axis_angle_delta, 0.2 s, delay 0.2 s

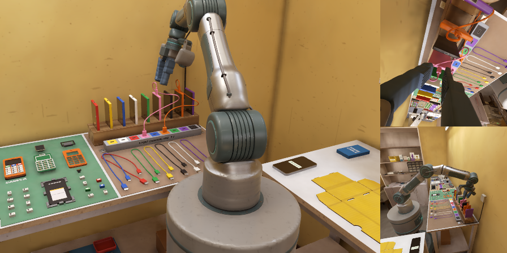R 670 149 211, -19 29 -94, -88 -47 3, 25. Base. Camera -764 212 622, 91 -11 -39, -11 -99 3

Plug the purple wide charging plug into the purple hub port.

position: -2.9 -1.4 2.6; rotation: -0.41 0.55 -0.73 9.7
base: 0.0 0.0 0.0
